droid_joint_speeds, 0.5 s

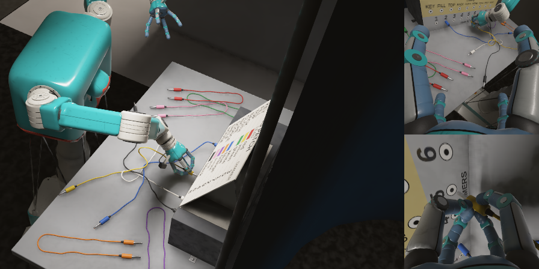R joints 102 31 -120 107 45 -66 -1, 530 -148 57, 69 -17 -71, -30 82 -49, 9, tips 0 -8 118, 17 0 122, 0 15 121, -4 0 116. L joints 80 136 -92 133 -4 50 -119, 292 350 298, 42 -82 -39, -23 -51 83, 126, tips 0 73 123, 73 0 123, 0 -73 123, -73 0 123. Torso joints 465. Base. Camera 590 -1265 1513, -2 67 -74, 98 18 13

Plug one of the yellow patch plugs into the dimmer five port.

[-0.01, 0.00, -0.02, -0.02, -0.07, 0.00, 0.01, 1.00, 0.000, 0.000, 0.000, 0.000, 0.000, 0.000, 0.000, 0.000, 0.000, 0.000, 0.000, 0.000, 0.00, 0.00, 0.00, 0.00, 0.00, 0.00, 0.00, 0.00, 0.000, 0.000, 0.000, 0.000, 0.000, 0.000, 0.000, 0.000, 0.000, 0.000, 0.000, 0.000, 0.000, 0.000, 0.000, 0.000]
